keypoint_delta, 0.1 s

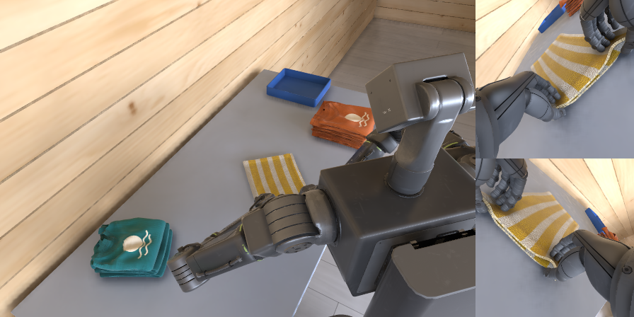R 196 966 781, -3 99 10, -32 -10 94, 23, tips 12 21 105, 17 57 105, 4 56 105, -11 55 102, -23 54 92. L 61 966 753, 0 99 11, 5 11 -99, 18, tips 12 -23 105, 18 -53 106, 3 -53 105, -11 -53 103, -24 -53 92. Base. Camera 981, -3 68 73, 100 5 0

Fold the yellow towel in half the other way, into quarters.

R499505504498498509504500491t500505499i500496500m500496500r500495500l500495500 L499506504500497518502501482t500493499i500506500m500505500r501506500l500505500 B500500500
